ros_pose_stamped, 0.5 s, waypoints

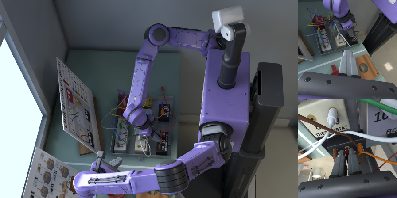R 305 79 76, -46 0 -89, 0 -100 0, 10. L 427 292 238, -35 -74 -57, -91 42 0, 0. Base. Camera 164 906 1624, 11 -55 -83, -99 -15 -3
right_pose: {position: {x: 0.3050, y: 0.0786, z: 0.0757}, orientation: {x: -0.972, y: 0.001, z: 0.237, w: 0.000}}
right_gripper: {position: 0.0104}
left_pose: {position: {x: 0.4270, y: 0.2916, z: 0.2376}, orientation: {x: 0.475, y: -0.749, z: 0.249, w: 0.389}}
left_gripper: {position: 0.0000}
base: {forward: 0.0000, left: 0.0000, turn_left: 0.000}

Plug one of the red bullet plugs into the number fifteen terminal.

right_pose: {position: {x: 0.3058, y: 0.0781, z: 0.0638}, orientation: {x: -0.972, y: 0.001, z: 0.236, w: 0.000}}
right_gripper: {position: 0.0004}
left_pose: {position: {x: 0.4273, y: 0.2916, z: 0.2374}, orientation: {x: 0.476, y: -0.749, z: 0.249, w: 0.390}}
left_gripper: {position: 0.0005}
base: {forward: 0.0000, left: 0.0001, turn_left: 0.000}
